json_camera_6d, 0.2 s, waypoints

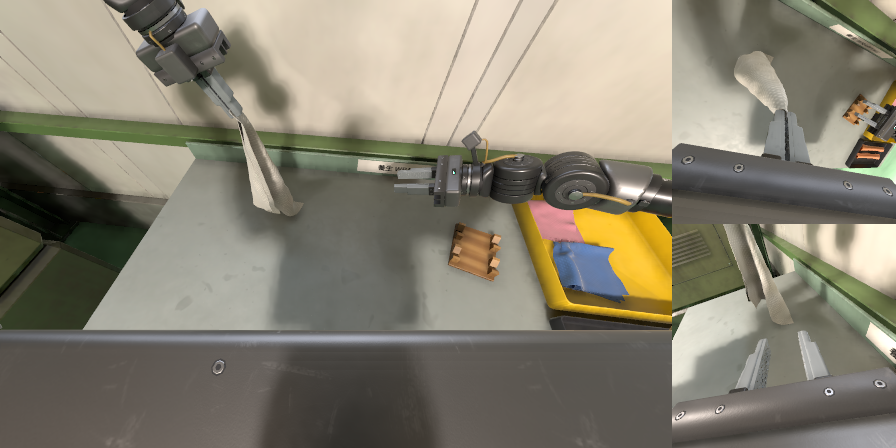R 152 -99 519, -89 -7 45, 31 -80 51, 35. L -185 -207 400, 32 42 85, 95 -13 -28, 2. Base. Head 0 58. Camera 602, 0 -53 -85
{"right": {"position": [0.152, -0.099, 0.519], "rotation": [-0.327, -0.593, -0.736, 0.314, -0.802, 0.507], "gripper": 0.035}, "left": {"position": [-0.185, -0.207, 0.400], "rotation": [0.006, -0.896, 0.443, 0.949, -0.135, -0.285], "gripper": 0.002}, "base": [0.000, 0.000, 0.000], "head": [0.001, 1.012]}

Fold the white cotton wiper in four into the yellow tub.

{"right": {"position": [0.152, -0.099, 0.519], "rotation": [-0.326, -0.595, -0.734, 0.315, -0.801, 0.509], "gripper": 0.035}, "left": {"position": [-0.177, -0.213, 0.378], "rotation": [-0.121, -0.860, 0.495, 0.928, -0.275, -0.250], "gripper": 0.000}, "base": [0.000, 0.000, 0.000], "head": [0.000, 1.012]}
